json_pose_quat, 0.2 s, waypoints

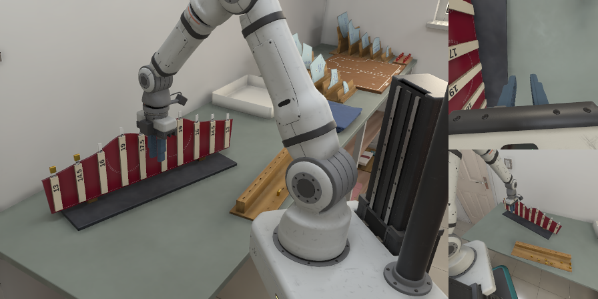R 341 -405 186, 1 0 -100, -58 82 -1, 22. Base. Camera 461 682 768, -25 -85 -46, -97 26 4
{"arm": {"position": [0.341, -0.405, 0.186], "rotation": [0.005, -0.302, 0.953, -0.003], "gripper": 0.022}, "base": [0.000, 0.000, 0.000]}

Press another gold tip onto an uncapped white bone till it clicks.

{"arm": {"position": [0.286, -0.406, 0.173], "rotation": [0.002, -0.291, 0.957, -0.002]}}
